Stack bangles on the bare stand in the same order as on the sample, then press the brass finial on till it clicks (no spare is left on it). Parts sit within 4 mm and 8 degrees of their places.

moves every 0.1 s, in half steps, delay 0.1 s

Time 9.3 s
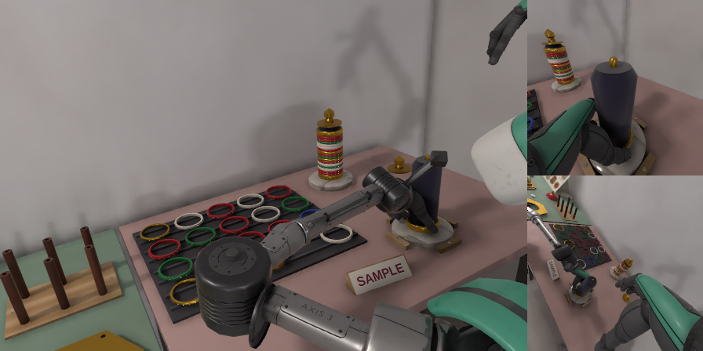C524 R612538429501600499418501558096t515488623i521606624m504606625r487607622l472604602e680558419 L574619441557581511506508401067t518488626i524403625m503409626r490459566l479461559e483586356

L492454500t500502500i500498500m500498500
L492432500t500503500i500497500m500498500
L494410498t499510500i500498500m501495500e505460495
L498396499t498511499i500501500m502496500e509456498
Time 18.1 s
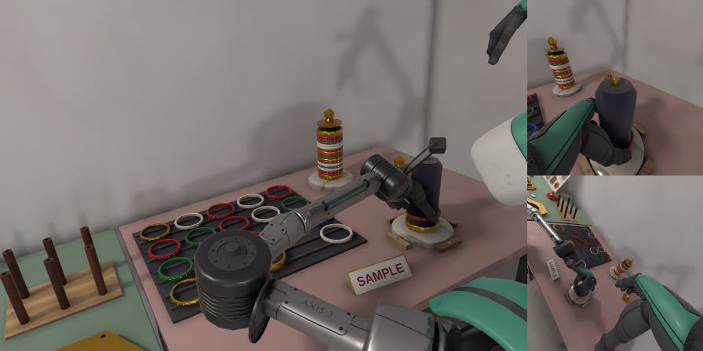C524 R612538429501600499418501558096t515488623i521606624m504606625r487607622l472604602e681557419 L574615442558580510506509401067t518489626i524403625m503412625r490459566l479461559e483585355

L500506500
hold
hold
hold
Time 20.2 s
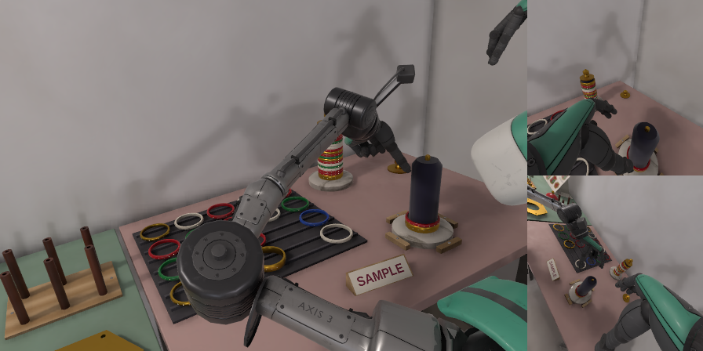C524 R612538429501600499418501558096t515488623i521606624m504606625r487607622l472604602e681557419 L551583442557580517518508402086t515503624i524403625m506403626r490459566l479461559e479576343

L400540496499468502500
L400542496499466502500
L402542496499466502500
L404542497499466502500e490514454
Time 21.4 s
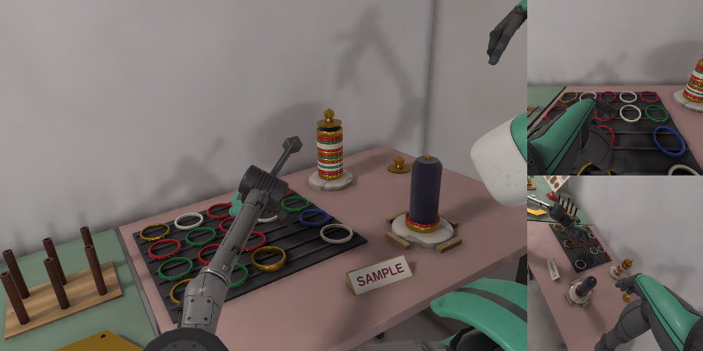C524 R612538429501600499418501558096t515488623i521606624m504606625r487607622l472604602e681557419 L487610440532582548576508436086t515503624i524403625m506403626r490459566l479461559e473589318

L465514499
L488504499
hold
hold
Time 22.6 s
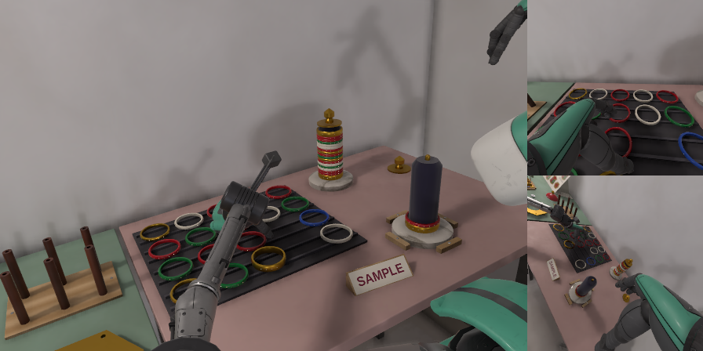C524 R612538429501600499418501558096t515488623i521606624m504606625r487607622l472604602e681557419 L481616440530582548578508438086t515503624i524403625m506403626r490459566l479461559e473590317

L499530498
L502516501
hold
hold
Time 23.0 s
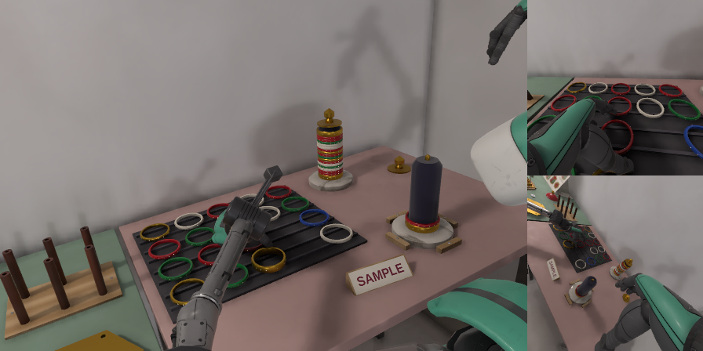C524 R612538429501600499418501558096t515488623i521606624m504606625r487607622l472604602e681558419 L481622440530582549578508438086t515503624i524403625m506403626r490459566l479461559e473591316

hold
Lt501492501m498506500
Lt502488501
Lt502488501m498506500
Lt501489501m499506500
Lt501491500m500505500
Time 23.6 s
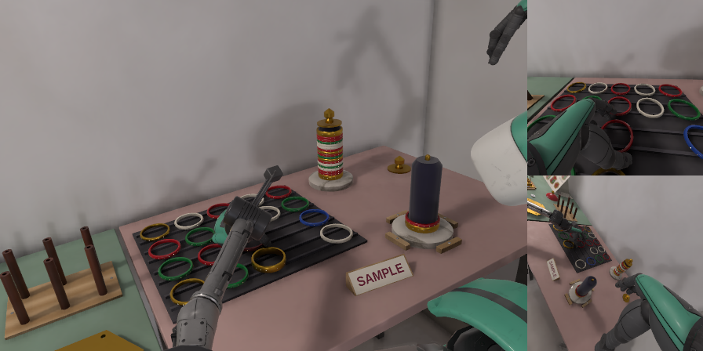C524 R612538429501600499418501558096t515488623i521606624m504606625r487607622l472604602e681557419 L481622440530582549578508438072t517493625i524403625m504409626r490459566l479461559e473591316

Lt501493500m500505500
Lt501493500m500506500
hold
Lt499494500
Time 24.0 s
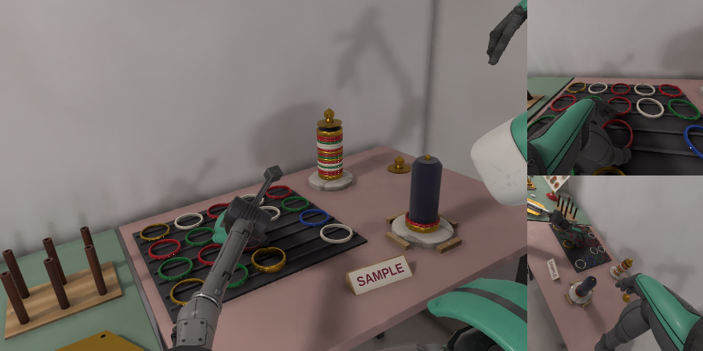C524 R612538429501600499418501558096t515488623i521606624m504606625r487607622l472604602e681557419 L481622440530582549578508438067t518488626i524403625m503410626r490459566l479461559e473591316

hold
hold
L502482499
L506462500
L521438499500502500500
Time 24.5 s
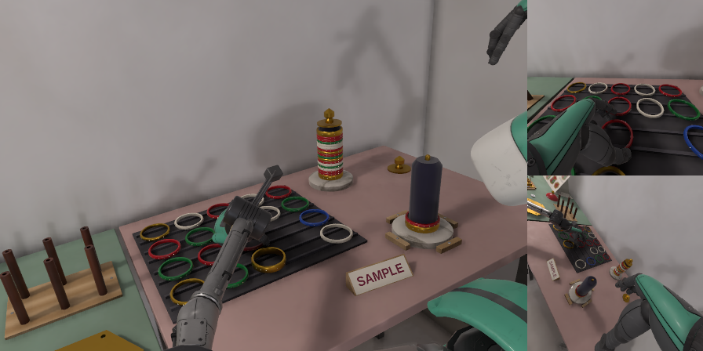C524 R612538429501600499418501558096t515488623i521606624m504606625r487607622l472604602e681558419 L481621440530582549578508438067t518488626i524403625m503411626r490459566l479461559e473591316

L537424500500506500500
L556418501500514500500
L568424502500520500500e502472521
L576430502500524500500
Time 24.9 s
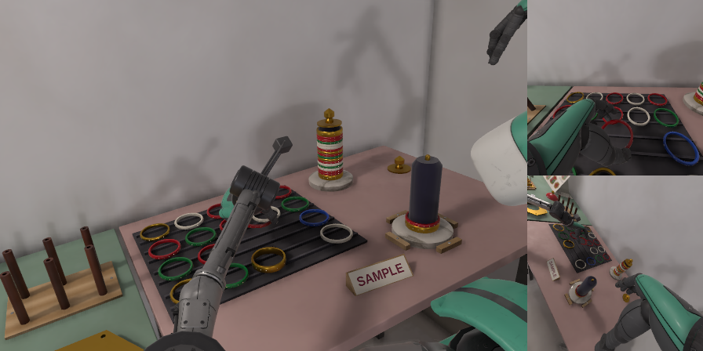C524 R612538429501600499418501558096t515488623i521606624m504606625r487607622l472604602e681557419 L490604440533582547574509433067t518488626i524403625m503411626r490459566l479461559e473586320

L582436502501526498500
L588444503501528498500
L590448504501530498500
L593452502501532498500
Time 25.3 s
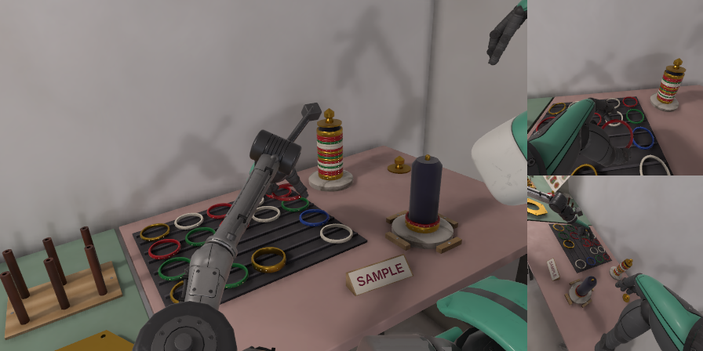C524 R612538429501600499418501558096t515488623i521606624m504606625r487607622l472604602e681557419 L508591440542582540560508420067t518488626i524403625m503411626r490459566l479461559e474582326

L595456503501532498500e508476539
L598462504501532498500e514474539
L601464502502532499500e515476543
L601472502501532498500e516484550
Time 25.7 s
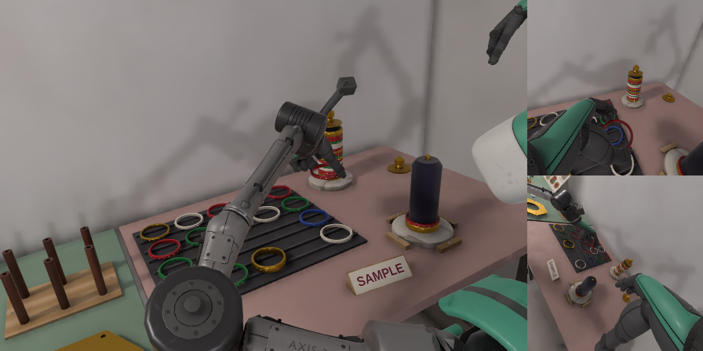C524 R612538429501600499418501558096t515488623i521606624m504606625r487607622l472604602e681557419 L529582441551581529540508409067t518488626i524403625m503411626r490459566l479461559e477577335

L600474504501532498500e521480553
L602476505501530498500
L603480501502526499500
L603488501501522498500
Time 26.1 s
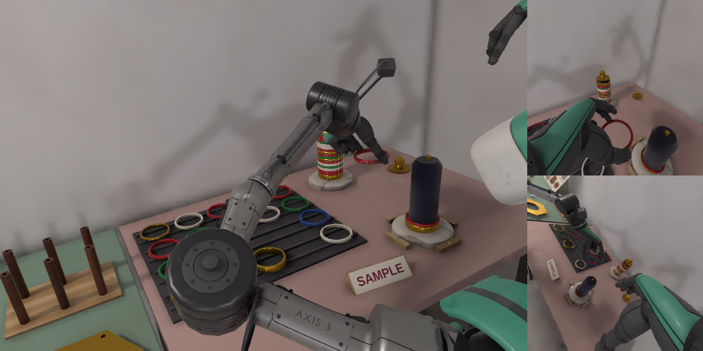C524 R612538429501600499418501558096t515488623i521606624m504606625r487607622l472604602e681557419 L551577441556581517518508402067t518488626i524403625m503411626r490459566l479461559e482573347

L600492504501520498500
L586498505e532480544
L564500501500504500500e524480527
L534498497e513490514
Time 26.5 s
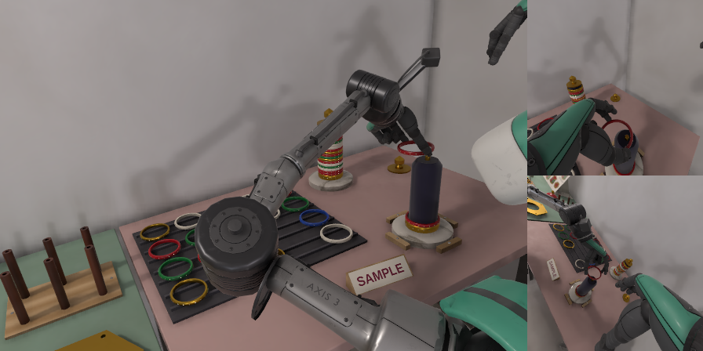C524 R612538429501600499418501558096t515488623i521606624m504606625r487607622l472604602e681557419 L570576442558581511507508401067t518488626i524403625m503411626r490459566l479461559e487570355

L511498499e503496503
L500502500
hold
hold
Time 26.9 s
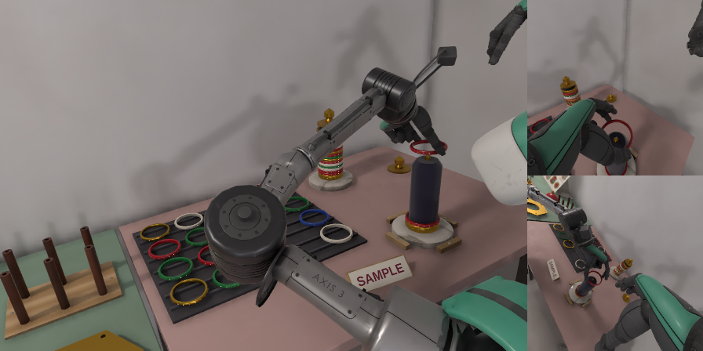C524 R612538429501600499418501558096t515488623i521606624m504606625r487607622l472604602e681557419 L574576442558580511507508401067t518488626i524403625m503411626r490459566l479461559e489569357

hold
L500514500
L500530500
L501542498
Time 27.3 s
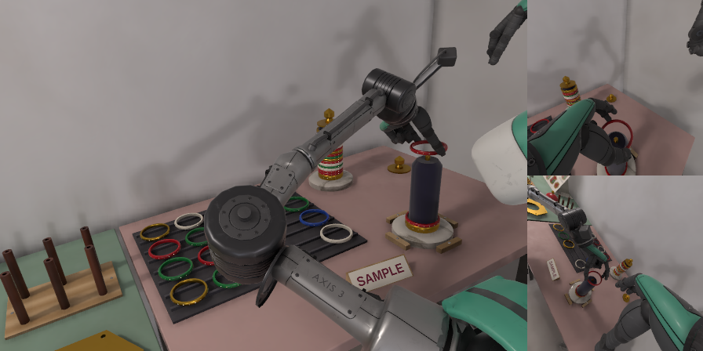C524 R612538429501600499418501558096t515488623i521606624m504606625r487607622l472604602e681557419 L574578442558581511507508401067t518488626i524403625m503411626r490459566l479461559e488570356

L501548498
L501562498
L500576500e487526494
L498586499e486528492
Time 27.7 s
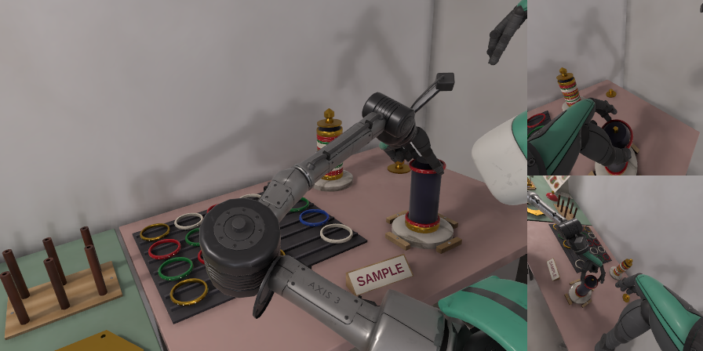C524 R612538429501600499418501558096t515488623i521606624m504606625r487607622l472604602e681557419 L574590442558581511507508401067t518488626i524403625m503411626r490459566l479461559e486575356

L499588498e487532494
L501580498e492532500
L501572498e494528500
L501554498e494520498
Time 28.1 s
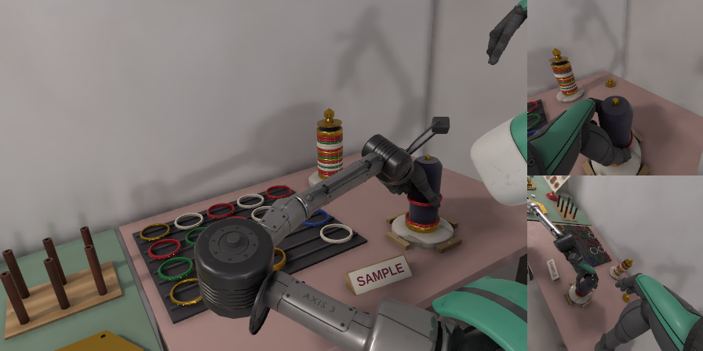C524 R612538429501600499418501558096t515488623i521606624m504606625r487607622l472604602e681557419 L574606442558581511507508401067t518488626i524403625m503411626r490459566l479461559e484580355

L500534500
L501516498
hold
hold
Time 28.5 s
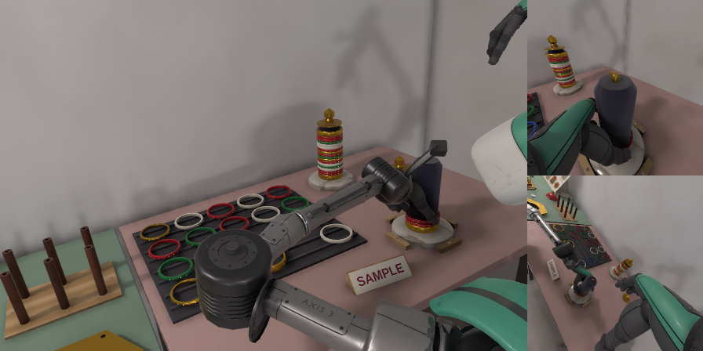C524 R612538429501600499418501558096t515488623i521606624m504606625r487607622l472604602e681557419 L574614442558581511507508401067t518488626i524403625m503411626r490459566l479461559e483583355

hold
Lt500497500m500503500
L500496500t500499500m500500501
L498490499t500501500i500499500m500499500
L496480501t500502500i500498500m500499500
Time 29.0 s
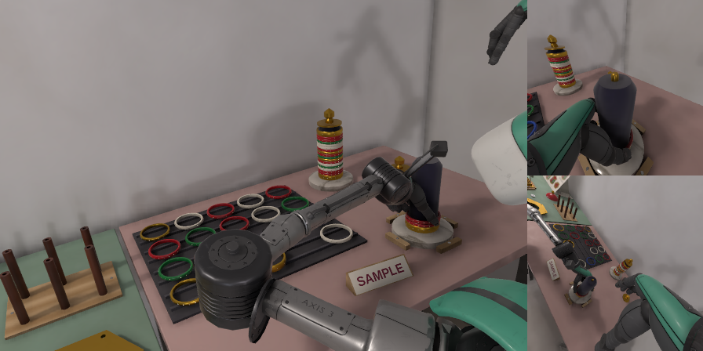C524 R612538429501600499418501558096t515488623i521606624m504606625r487607622l472604602e681557419 L574614442558581511507508401067t518488626i524403625m503410626r490459566l479461559e483583355

L492460500t500503500i500497500m500498499
L490438499t500503501i500497500m500497500
L494418500t499508500i500499500m501494500e505466495
L498404499t498509499i500501500m502495500e510462501
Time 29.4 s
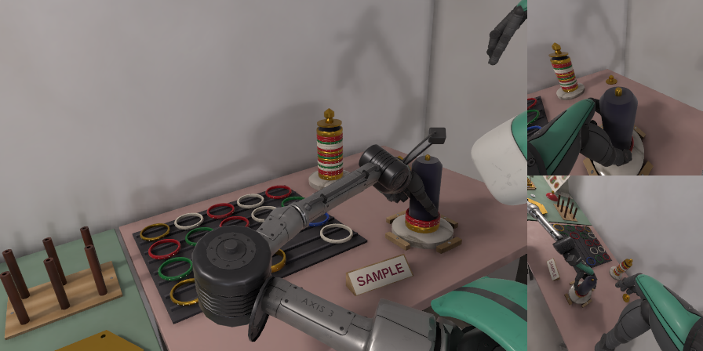C524 R612538429501600499418501558096t515488623i521606624m504606625r487607622l472604602e681557419 L572604442558581511507508401075t518492627i524399625m503407626r490459566l479461559e484579354

L502398501t498509498i500503500m502497499e514458504
L496404501i500503500m502499499e514464502
L473430501500502500500t499504499
L449464499500504500500
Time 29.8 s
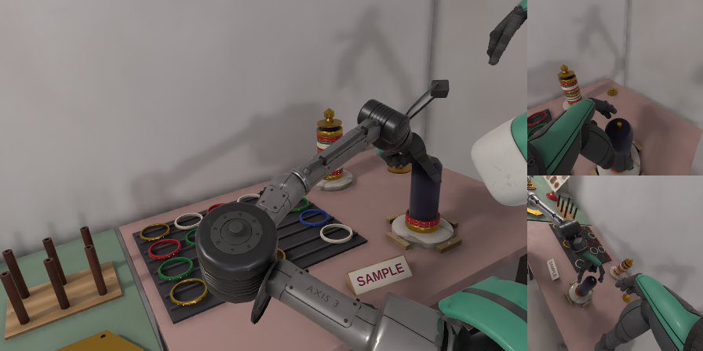C524 R612538429501600499418501558096t515488623i521606624m504606625r487607622l472604602e681558419 L572586442558581511507508401084t516501625i524402626m505403625r490459566l479461559e486573354

L428508499500504500500
L419542501502506501500t499501500
L419560501502508501500
L423564500499510502500e475544462
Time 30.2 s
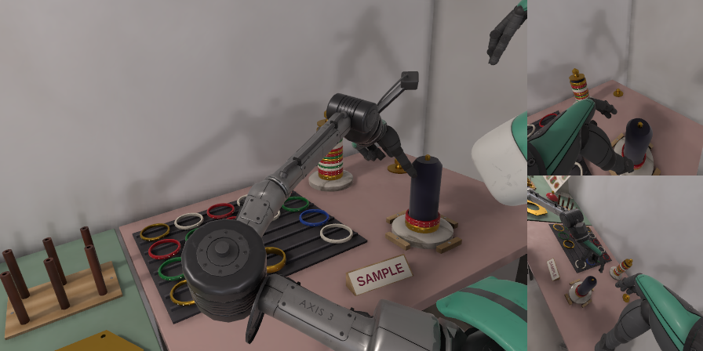C524 R612538429501600499418501558096t515488623i521606624m504606625r487607622l472604602e681558419 L556587442558581509503509400086t515504625i524403626m506403625r490459566l479461559e480581347

L425566500499510502500e482538468
L425566500499510502500e484540469
L425568500500508500500e487540472
L427566501500506500500e490532475
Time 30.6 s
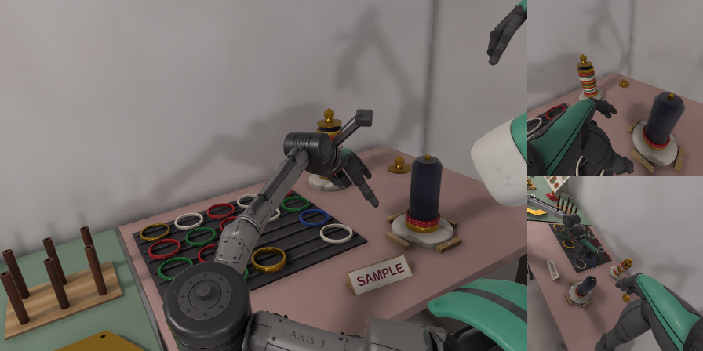C524 R612538429501600499418501558096t515488623i521606624m504606625r487607622l472604602e681558419 L542600442558582505496509400086t515504625i524403626m506403625r490459566l479461559e477587341

L440558500499504502500
L454544500499504502500
L473524501
hold
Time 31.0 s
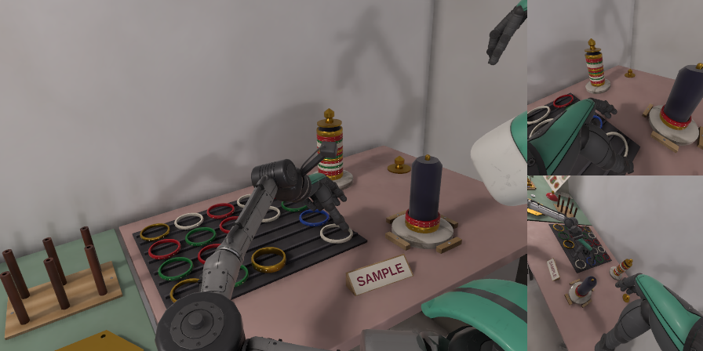C524 R612538429501600499418501558096t515488623i521606624m504606625r487607622l472604602e681557419 L529612442557582503493508401086t515504625i524403626m506403625r490459566l479461559e475593337

hold
hold
L501520498
L499540496
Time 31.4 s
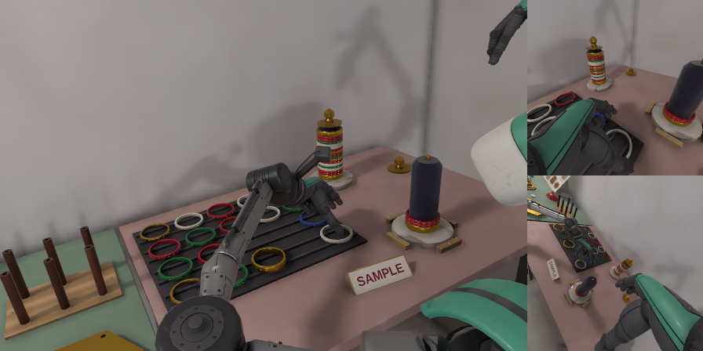C524 R612538429501600499418501558096t515488623i521606624m504606625r487607622l472604602e681557419 L527613442557582502492508401086t515504625i524403626m506403625r490459566l479461559e475593336

L497542495
L499528498r500501500
L500514500
hold
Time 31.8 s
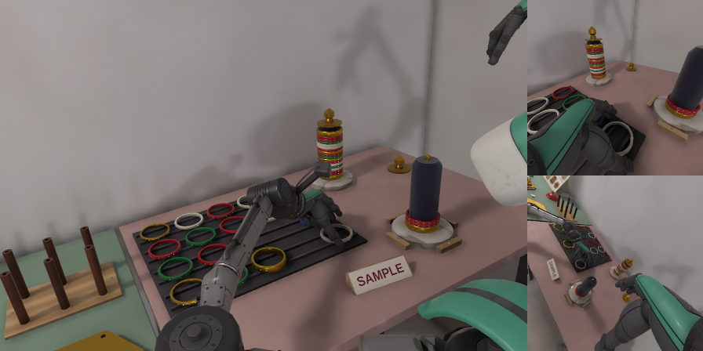C524 R612538429501600499418501558096t515488623i521606624m504606625r487607622l472604602e681558419 L527621441557582502492508401086t515504625i524403626m506403625r490459566l479461559e475596335

hold
hold
Lt501494500m498506500
Lt502487501
Lt502487501m498506500
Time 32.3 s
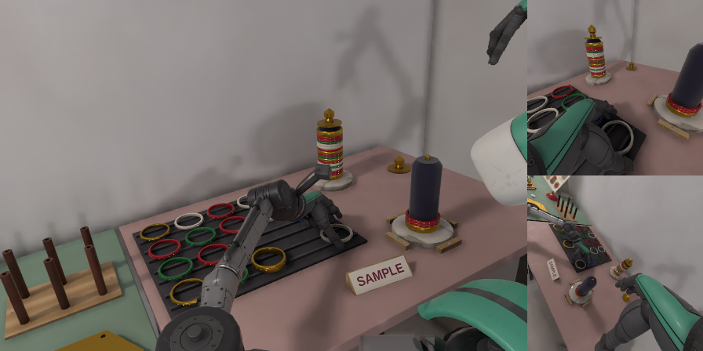C524 R612538429501600499418501558096t515488623i521606624m504606625r487607622l472604602e681557419 L527622441557582502492508401078t516498625i524403626m504407625r490460566l479461559e475596335

Lt502488501m499505500
Lt501491500m500505500
Lm500504500
Lt500494500m500505500
hold
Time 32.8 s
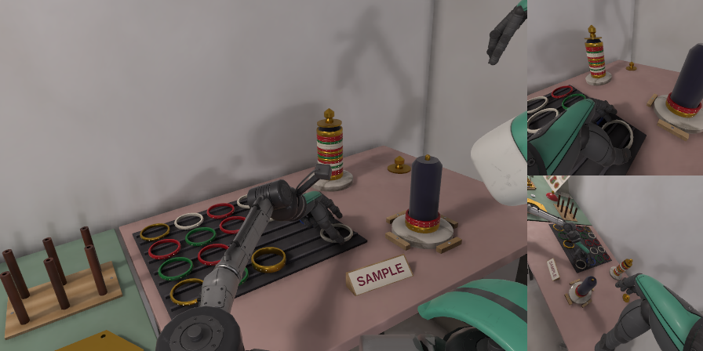C524 R612538429501600499418501558096t515488623i521606624m504606625r487607622l472604602e681557419 L527622441557582502492508401066t518487626i524403626m503411625r490460566l479461559e475596335

hold
L502484499
L504464499
L511440499
L519424499500498500500e502468507
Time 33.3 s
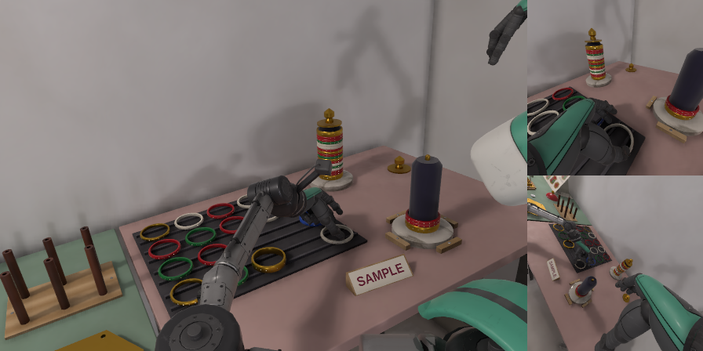C524 R612538429501600499418501558096t515488623i521606624m504606625r487607622l472604602e681557419 L528617441557582502492508401059t518483626i524403626m504415625r490460566l479461559e475595336

L531412500500494500500
L541412501501494498500
L552418500501494498500
L558422499500494500500
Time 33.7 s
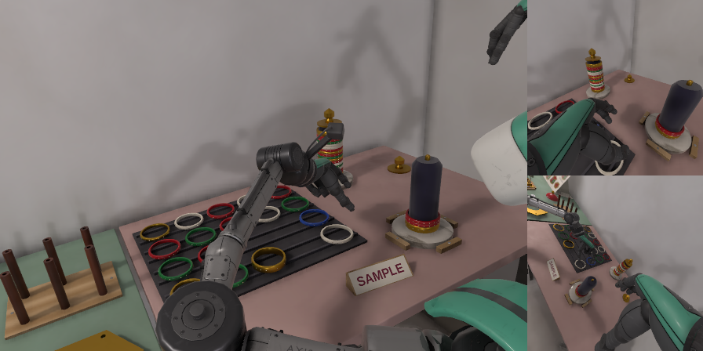C524 R612538429501600499418501558096t515488623i521606624m504606625r487607622l472604602e681557419 L533601441558582504495508400059t518482626i524403626m504415625r490460566l479461559e476589339

L566426499500492500500e517454529
L572432501501492498500e519450528
L579442499501492498500e522458533
L585450500501492498500e525460538
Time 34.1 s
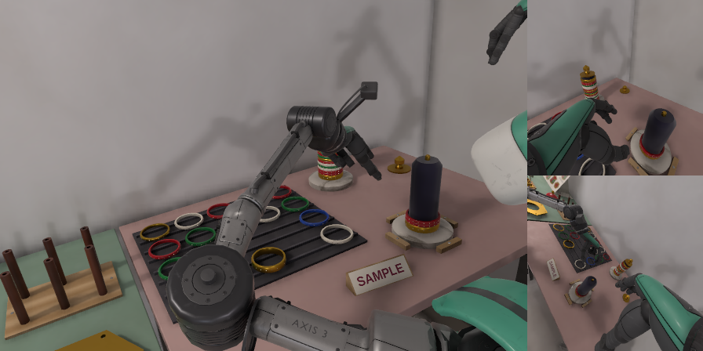C524 R612538429501600499418501558096t515488623i521606624m504606625r487607622l472604602e681557419 L547585442558581507501509400059t518482626i524403626m504415625r490460566l479461559e479580345

L589460501501494498500e533456540
L589470501500494500500
L577484500500496500500
L560494500
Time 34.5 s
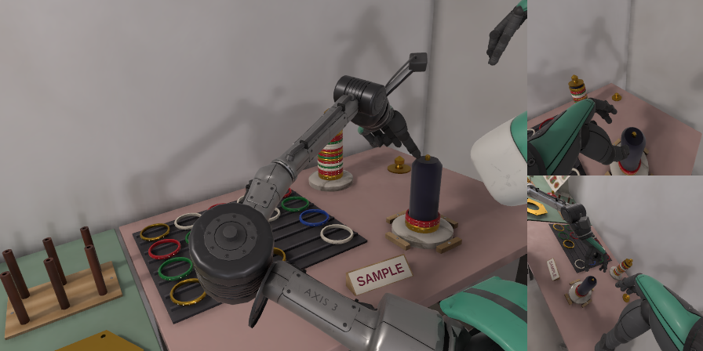C524 R612538429501600499418501558096t515488623i521606624m504606625r487607622l472604602e681557419 L568576442558581511506509401059t518482626i524403626m504415625r490460566l479461559e487569354

L532500498
L511500499
hold
hold
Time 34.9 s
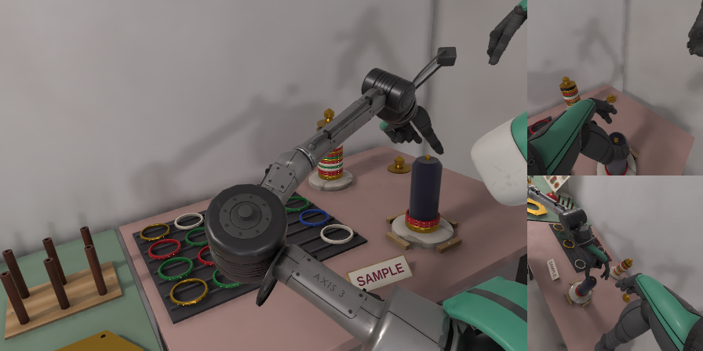C524 R612538429501600499418501558096t515488623i521606624m504606625r487607622l472604602e681558419 L574576442558580511506509401059t518482626i524403626m504415625r490460566l479461559e489568356

L482508499t497510499i500511500m503498500
L461520500t497516499i500506500m503493500
L438538500500502500500t498520499i500498500m502488500
L426552499500506500500e465542461
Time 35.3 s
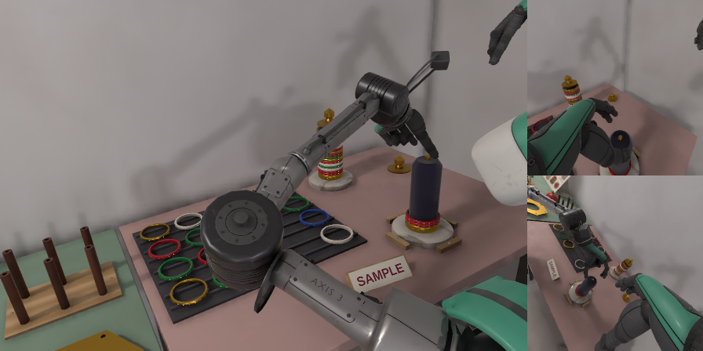C524 R612538429501600499418501558096t515488623i521606624m504606625r487607622l472604602e681558419 L570578442558580511506509401064t516490625i524410626m506413625r490460566l479461559e487571355

L415560500500508500500t500507499i500495500m500494500e466546458
L411564501499510502500e470548459
L411568501499510502500
L415572500499510502500
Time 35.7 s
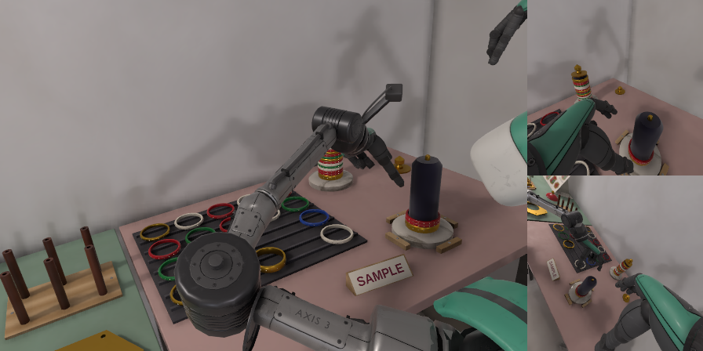C524 R612538429501600499418501558096t515488623i521606624m504606625r487607622l472604602e681558419 L553590442558581508501509400086t515504624i524403626m506403625r490460566l479461559e479580346

L417574500501510502500
L421572501501510502500
L434564501
L452550500
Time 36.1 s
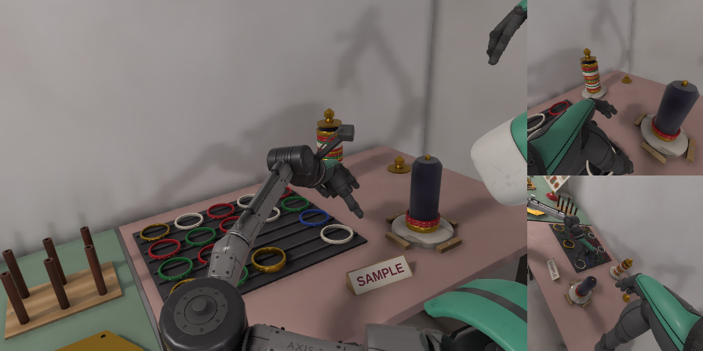C524 R612538429501600499418501558096t515488623i521606624m504606625r487607622l472604602e681558419 L535606442557582504494509401086t515504624i524403626m506403625r490460566l479461559e476590339

L475526500
L494508498500502500500
hold
hold
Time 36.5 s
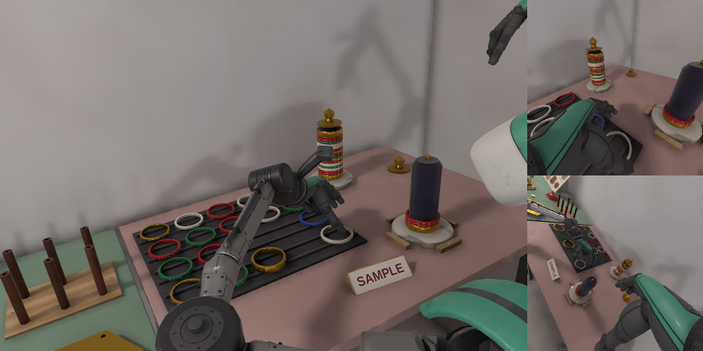C524 R612538429501600499418501558096t515488623i521606624m504606625r487607622l472604602e681557419 L528613442557582503492509401086t515504624i524403626m506403625r490460566l479461559e475594337

L495520495e498498491
L491540487
L492542490
L497532495
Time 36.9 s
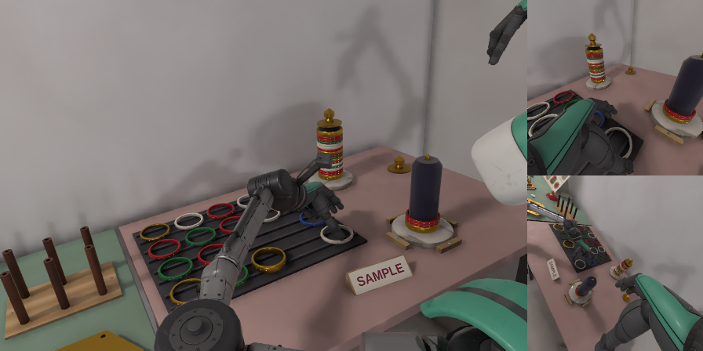C524 R612538429501600499418501558096t515488623i521606624m504606625r487607622l472604602e681557419 L527617441557582503492509401086t515504624i524403626m506403625r490460566l479461559e475594335

L500516500
L500506500
hold
hold
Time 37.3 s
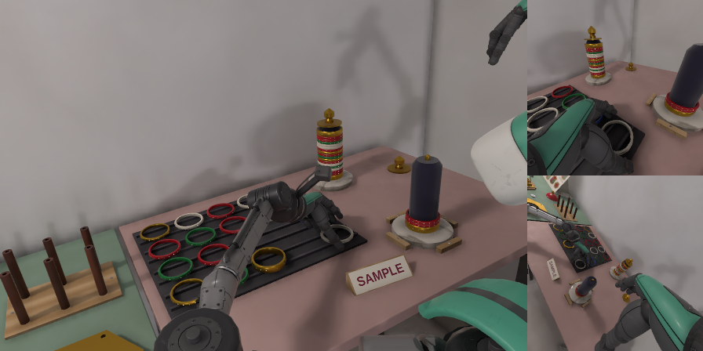C524 R612538429501600499418501558096t515488623i521606624m504606625r487607622l472604602e681557419 L527622440557582503492509401086t515504624i524403626m506403625r490460566l479461559e474596334

Lt501494500m498506500
Lt502488502
Lt502488501m498506500
Lt502489501m499505500
Lt501491500m499505500
